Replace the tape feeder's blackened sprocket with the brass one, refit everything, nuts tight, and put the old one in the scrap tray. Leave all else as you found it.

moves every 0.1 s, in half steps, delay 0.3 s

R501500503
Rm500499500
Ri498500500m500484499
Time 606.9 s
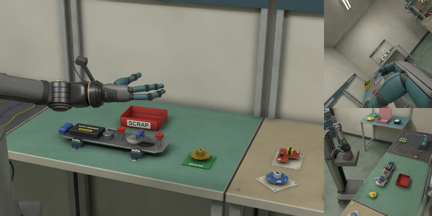C523 R491615555582488556556505418081t513490603i518589604m503590605e372604514

Ri496500500m500463488
Ri496500500m501453468
Ri497500500m502465463
Rm501485474
hold
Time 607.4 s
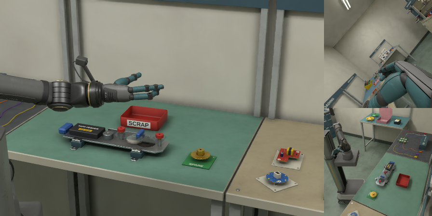C523 R491615555582487556556505418068t513490603i514589604m504552592e372604514

Rm500499495
Rm500500496
Re494500511
Re487498525
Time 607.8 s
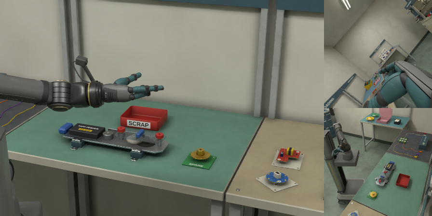C523 R491615555582487556556505418061t513489603i513589604m505537566e372604514

Re479496539
Re477496547
R501500503e478498549
Re483500541
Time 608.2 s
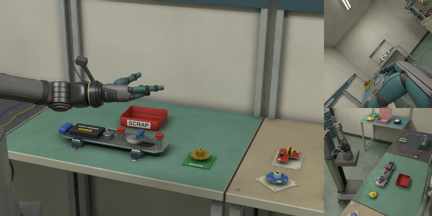C523 R491615555582487555556505418061t513489603i513589604m505537563e370604516

hold
hold
hold
hold
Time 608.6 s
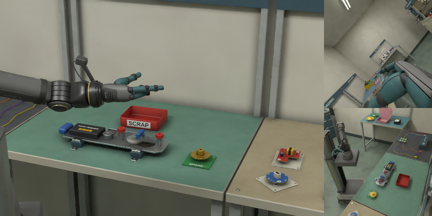C523 R491615555582487555556505418061t513489603i513589604m505537563e367604523

hold
B501496500
B505486500
B510473500
B514461499
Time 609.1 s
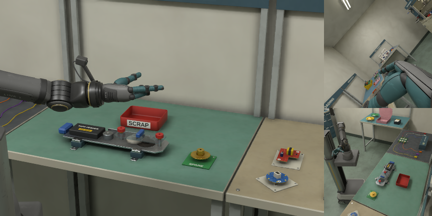C523 R491615555582487556556505418061t513489603i513589604m505537563e368604524

B517451499
B520445499
B521442500
B520444500
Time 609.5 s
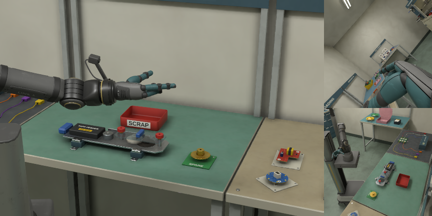C523 R503615560582487555556505417061t513489603i513589604m505537563e383604530

B518449499
B515457499
B511468500
B506481500
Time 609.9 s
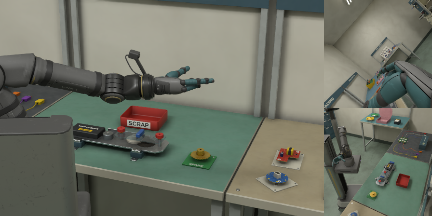C523 R528615570582488555556505417061t513489603i513589604m505537563e406604540

hold
hold
hold
hold
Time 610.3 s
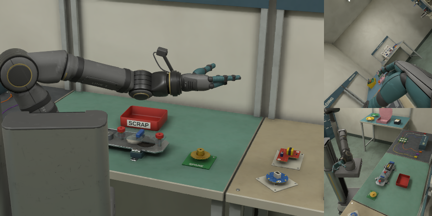C523 R540615575583488555556505417061t513489603i513589604m505537563e415604544

hold
Re496500507
Re489502528
Re481504551
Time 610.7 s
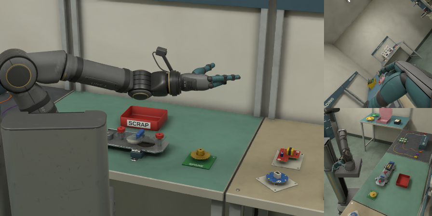C523 R539615575582487555556505417061t513489603i513589604m505537563e415604543

Re478506565
Re477508572
R501500503e481512574
Re481514572
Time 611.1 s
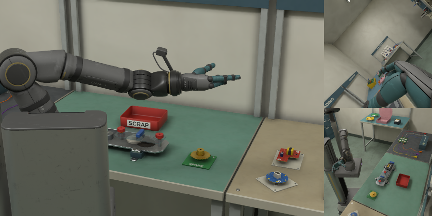C523 R539615575582487555556505417061t513489603i513589604m505537563e413604550

Re484516571
Re488518568
Re492520566
Re493520562
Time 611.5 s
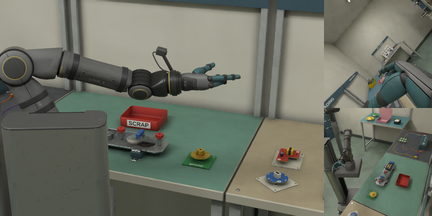C523 R539615575582487555556505417061t513489603i513589604m505537563e410606561

Re495522559
Rt500501500i500499500e497522555
R499502511496496500500t500506501i500494501e497516535
R496500525490490501500t500512501i500491501e494506506
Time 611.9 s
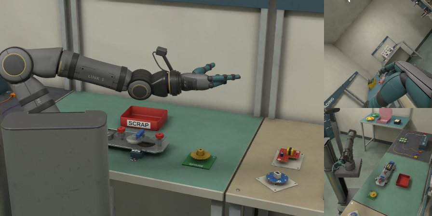C523 R539615575582487555556505417061t513489603i513589604m505537563e408609571

R489500542481480501500t500508501i500492501e490498476
R482498558474472502500t500506500i500493500e486492454
R476498569469468499500t500505500i500495500e488490443
R472498576466466500500t500509501i500491501m500500499
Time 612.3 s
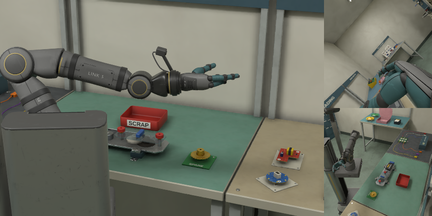C523 R538615577581489558558503419048t513498604i513581605m505537563e408611574

R471500578464466499500t500501500i500498500
R469502579464466499500t500500499
R467506578464464499500t500498500
R466508579464464499500
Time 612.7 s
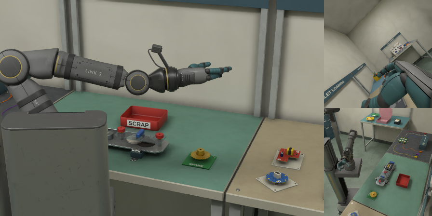C523 R534615588570500571571490430037t513505605i513573606m505537562e405610565

R464510578464466499500
R463512576462466498500
R462514575462468498500
R463518573462468498500
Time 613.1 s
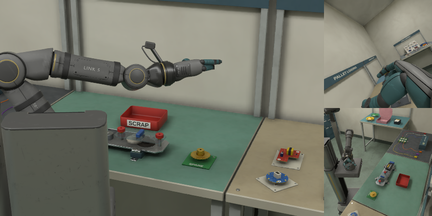C523 R528616600556515582583478448039t513503605i513574605m505537562e406608555

R464524571462468500500
R462526570460468499500
R464530567460468499500
R463534564461470497500
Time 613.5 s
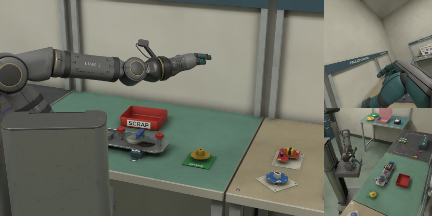C523 R522619612541532586590469469039t513503605i513574605m505537562e410606546

R464538562461470497500
R465542561460470499500
R466548559460472499500
R468552555458472498500
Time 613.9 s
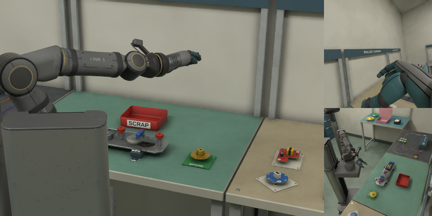C523 R516624622527550582593464491039t513503605i513574605m505537562e418604537

R469558554458474498500
R468560551458474498500
R470564547457474499500
R472568544455474498500
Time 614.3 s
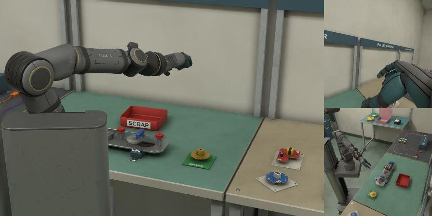C523 R510632630516567573592463514039t513503605i513574605m505537562e429602533

R475574541455476498500
R476578539455476498500
R478582536455476498500
R477584533455478498500
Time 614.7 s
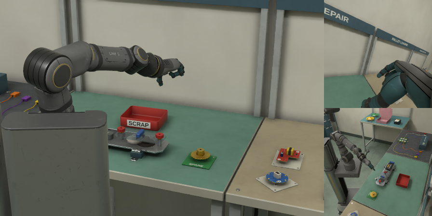C523 R505643637507582557588469535039t513503605i513574605m505537562e439600536

R479588530455478498500
R483590527455478498500
R485592524455478498500
R486594522456480497500
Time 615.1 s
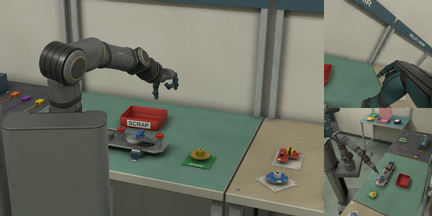C523 R501656642502593536583479552039t513503605i513574605m505537562e444598545

R488586518462482498500
R491572516469486499500
R495550509478490499500
R497528505
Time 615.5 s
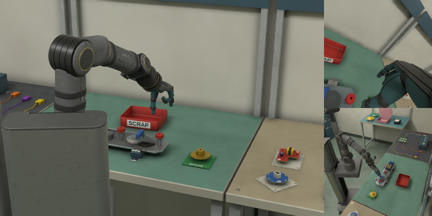C523 R499671645500599512576492565039t513503605i513574605m505537562e446598558

hold
hold
hold
R501514503500516500500t500498499i500498500
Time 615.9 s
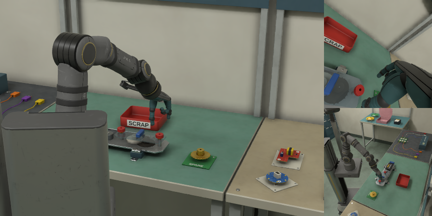C523 R498679646500600500572500569039t513503605i513574605m505537562e446599564

R499528506500534500500t500502499i500494500
R498538508500546500500t500503500
R495542509500552500500t500505500i500495500
R496540507500552500500t500505500i500495500
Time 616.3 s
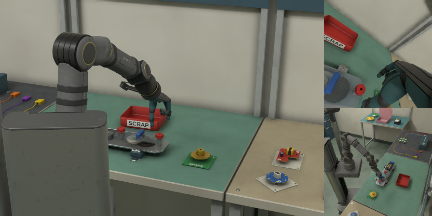C523 R498680646500600500574500567039t513503605i513573605m505537562e446599566

R497536505501554498500i500495500
R500534504501554498500t500504500i500495500e474520556
R501530503501554498500t500505500i500496500
R501526503500554500500i500496500
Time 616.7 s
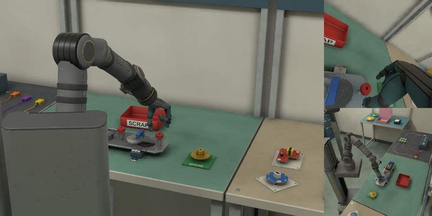C523 R497687647499600500590501544031t513508604i513566605m505537562e443601574

R499520502500550500500t500505500i500496500
R500514500500536500500t500504500i500496500
Rt499504500i499496500
R500502500500506500500t499504500i499496500
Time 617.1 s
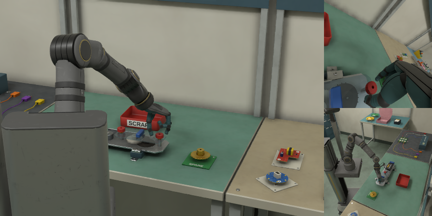C523 R497692647500600500599500516023t513513604i513561605m505537562e440604582

R500500500500498500500t500504500i500495500
Rt500504500i500495500
R500500500500492500500t500505500i500499500
R500500500500474500500t500505500
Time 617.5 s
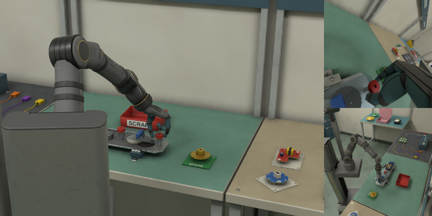C523 R497693647500600500600500504016t512518604i513557605m505537562e439605584

R500500500500454500500t500505500
R500500500500436500500t500504499i501492498
R502498501500430500500t501515495i503481494m500500498
R502500501500426500500t502525490i505472488m500500497
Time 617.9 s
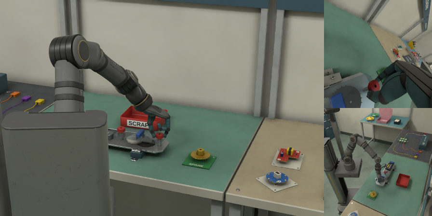C523 R497693647500600500599500512012t513522605i513556606m505537562e440604582

R499500502500426500500t502528488i505471486
R499500502500424500500i505471486m500500497
R499500502500426500500
R500498500500428500500t503527489m500500497
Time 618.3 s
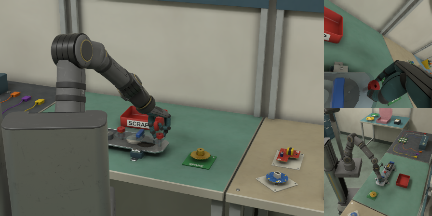C523 R497693647500600500588501548009t513523604i513554605m505537560e444601576

R500498500501430498500
R502500501501430498500
R502500501501428498500m500500498
R502498501502444501500
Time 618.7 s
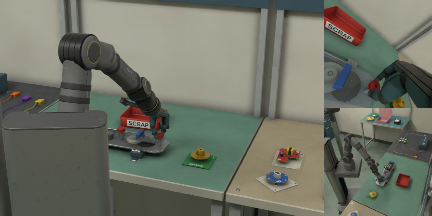C523 R497693647499600499562501578009t512524604i514554605m505537557e450600571

R501498503502464501500
R499498502m500501498
hold
hold
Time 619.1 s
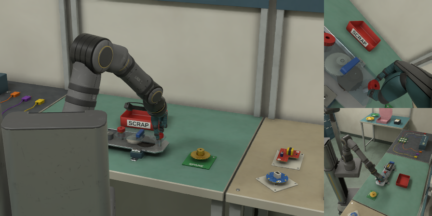C523 R497693647500600499532501595009t513524604i514554605m505537554e458601567

hold
R500498500500498500500t502524491i503475489
R500496500t501510497i501489497
Rt500499500i499500500
